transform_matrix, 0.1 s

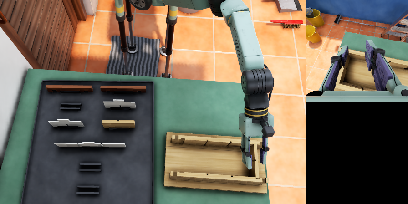R 913 395 215, 74 17 -65, 22 -98 0, 38. Base. Camera 1089 78 1048, -38 -1 -93, -7 100 2
matrix: 0.638 0.217 0.739 0.913 0.139 -0.976 0.167 0.395 0.758 -0.004 -0.653 0.215; gripper: 0.038
base: 0.000 0.000 0.000

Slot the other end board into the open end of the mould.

matrix: 0.626 0.374 0.684 0.928 0.251 -0.928 0.277 0.344 0.738 -0.002 -0.675 0.236
